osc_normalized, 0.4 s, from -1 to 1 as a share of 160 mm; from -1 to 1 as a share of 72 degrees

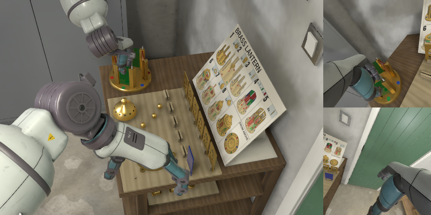R 491 -488 429, 0 -1 -100, 90 -44 0, 119, tips 21 -14 152, 30 130 154, 6 130 155. L 616 181 110, 4 5 -100, -54 -84 -6, 23, tips 22 -36 153, 30 -79 154, 6 -79 154. Base. Camera 382 -878 1109, 22 62 -75, 95 -32 2

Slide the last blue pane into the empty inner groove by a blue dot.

[0.000, 0.000, 0.000, 0.000, 0.000, 0.000, -1.00, 0.000, 0.000, 0.000, 0.000, 0.000, 0.000, 0.000, 0.000, 0.000, 0.007, -0.039, 0.196, 0.000, 0.000, -0.007, 0.62, 0.000, 0.000, 0.000, 0.000, 0.000, 0.000, 0.000, 0.000, 0.000, 0.000, 0.000, 0.000]
